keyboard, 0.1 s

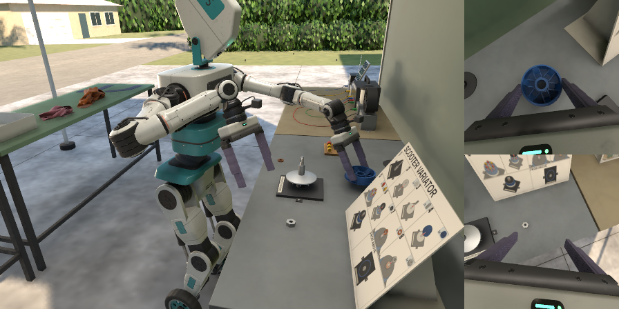R 57 435 848, 31 91 -28, -67 0 -74, 126. L 462 565 1096, 35 88 -32, -68 0 -73, 104. Base. Camera 625, -1 40 92, 100 3 0

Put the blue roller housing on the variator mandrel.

L> a12 r19 e1 x10
